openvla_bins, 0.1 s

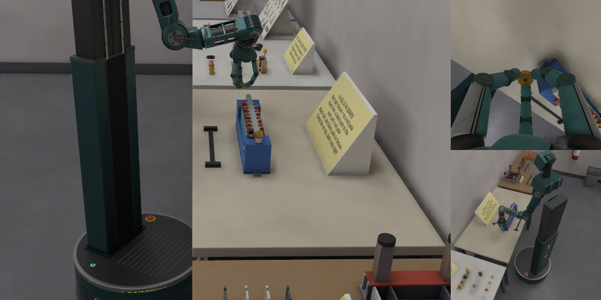R 63 -248 2141, -3 89 45, 31 43 -85, 21, tips 0 -19 153, 16 9 152, -16 9 153. Base. Camera 856, 3 -90 -44

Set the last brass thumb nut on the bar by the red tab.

132 130 111 127 140 133 10 128 128 128 128 128 128 128 128 128 128 128 128
